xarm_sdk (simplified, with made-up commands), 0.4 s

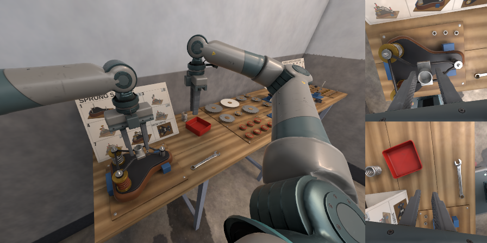R 506 -426 185, 0 0 -100, -91 41 0, 26. L 485 -140 135, -1 0 -100, -14 -99 0, 44. Base. Head -38 35. Camera 125 -58 488, 64 -51 -57, -62 -79 0
right.set_servo_cartesian([505.7, -426.1, 184.9, 179.9, 0.0, -114.0])
right.set_gripper_position(171)
left.set_servo_cartesian([484.9, -139.8, 135.1, -179.8, 0.3, -7.9])
left.set_gripper_position(293)
base.move(0.0, 0.0, 0.0)
head.move(-38.3, 34.5)

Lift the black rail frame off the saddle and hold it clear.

right.set_servo_cartesian([505.6, -426.1, 184.9, 180.0, 0.0, -114.0])
left.set_servo_cartesian([485.0, -140.1, 126.0, -180.0, 0.2, -7.9])
base.move(-0.1, -0.1, 0.0)
head.move(-38.2, 34.5)
